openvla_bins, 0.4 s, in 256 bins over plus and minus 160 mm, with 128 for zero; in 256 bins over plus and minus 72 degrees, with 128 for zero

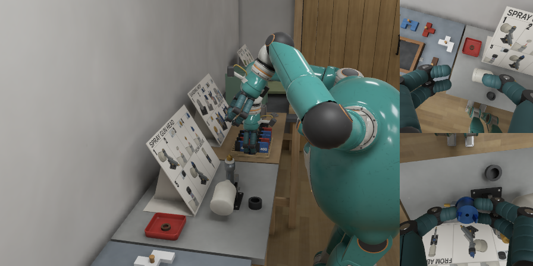R 186 64 1345, 5 93 37, -31 37 -88, 20, tips 0 -20 129, 12 17 131, -12 18 131. L 79 -37 1034, -53 78 34, 3 -38 92, 42, tips 0 31 129, 12 -29 130, -12 -29 130. Base. Camera 739, -5 -93 -37

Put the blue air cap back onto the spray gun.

80 108 93 128 108 120 11 128 127 129 128 128 128 128 129 128 128 128 128 128 128 128 85 128 128 128 128 128 128 128 128 128 128 128 128
